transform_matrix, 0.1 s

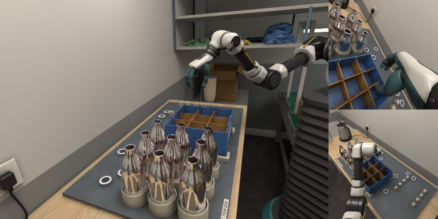R 674 -301 1187, 8 -2 -100, 98 -20 8, 46, tips 15 16 124, 24 77 125, 6 77 125, -10 40 66, -22 40 59. Base. Camera 1190 412 1409, -41 -84 -36, -89 45 -5
matrix: 0.198 0.977 0.082 0.674 0.980 -0.197 -0.020 -0.301 -0.004 0.084 -0.996 1.187; gripper: 0.046; thumb: 0.015 0.016 0.124; index: 0.024 0.077 0.125; middle: 0.006 0.077 0.125; ring: -0.010 0.040 0.066; little: -0.022 0.040 0.059
base: 0.000 0.000 0.000

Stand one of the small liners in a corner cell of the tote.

matrix: 0.198 0.977 0.081 0.675 0.980 -0.197 -0.020 -0.300 -0.004 0.083 -0.997 1.186; index: 0.024 0.078 0.125; middle: 0.006 0.078 0.125
base: 0.017 0.028 -0.026
